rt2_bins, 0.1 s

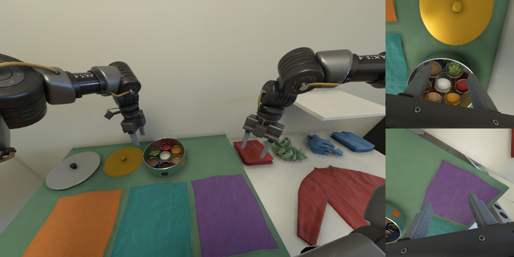R 404 -322 1043, -10 14 -98, -82 -57 0, 61. L 630 107 1001, 0 0 -100, 95 -30 0, 62. Base. Head -14 37. Camera 135 -22 1396, 77 -20 -61, -25 -97 0

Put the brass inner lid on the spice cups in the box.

0 128 128 128 128 128 128 113 127 130 130 128 128 134 112 128 128 128 128 128
